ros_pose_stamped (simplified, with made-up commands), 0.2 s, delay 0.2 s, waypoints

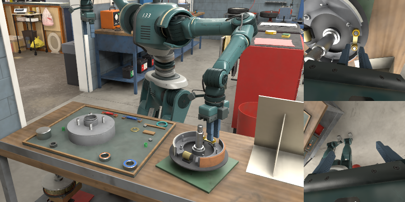R 302 -286 1188, 0 0 -100, 0 -100 0, 110. L 197 655 958, -1 7 -100, -98 -19 0, 24. Base. Camera 810 1270 1444, -47 -79 -39, -86 51 0
right_pose: {position: {x: 0.3020, y: -0.2864, z: 1.1878}, orientation: {x: -1.000, y: 0.000, z: 0.000, w: 0.000}}
right_gripper: {position: 0.1100}
left_pose: {position: {x: 0.1968, y: 0.6546, z: 0.9584}, orientation: {x: -0.770, y: 0.637, z: 0.025, w: 0.023}}
left_gripper: {position: 0.0236}
base: {forward: 0.0000, left: 0.0000, turn_left: 0.000}

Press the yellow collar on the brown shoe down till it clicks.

left_pose: {position: {x: 0.1962, y: 0.6560, z: 0.9590}, orientation: {x: -0.770, y: 0.638, z: 0.003, w: 0.001}}
base: {forward: -0.0002, left: 0.0002, turn_left: 0.000}
